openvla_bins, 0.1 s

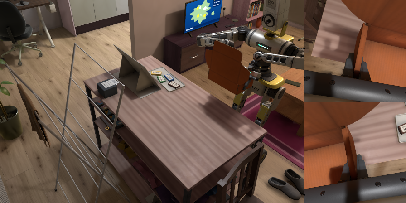R 425 -196 1778, -36 87 34, -60 -50 62, 9. L 571 -88 1628, -36 87 33, -61 -49 63, 9. Base. Camera 2058, -1 -78 -63

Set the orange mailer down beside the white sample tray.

128 128 128 128 128 128 15 128 128 128 128 128 128 15 128 128 124
